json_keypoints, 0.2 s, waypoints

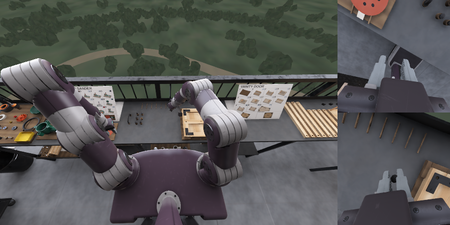R 522 -37 120, 29 20 -94, 52 -85 -2, 15. L 298 358 191, -1 0 -100, 34 -94 0, 34. Base. Camera 12 0 870, 53 -2 -85, -3 -100 0
{"right": {"points": [487.3, -60.9, 231.7, 513.1, -21.7, 119.9, 531.4, -51.7, 119.2]}, "left": {"points": [298.5, 358.6, 310.7, 306.8, 332.6, 190.8, 288.6, 383.5, 190.7]}, "base": [0.0, 0.0, 0.000]}

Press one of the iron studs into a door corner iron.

{"right": {"points": [490.1, -123.1, 235.5, 524.6, -97.9, 122.9, 531.4, -116.7, 122.6]}, "left": {"points": [298.5, 358.3, 310.8, 306.9, 332.4, 190.9, 288.7, 383.3, 190.8]}, "base": [0.0, -0.1, 0.000]}
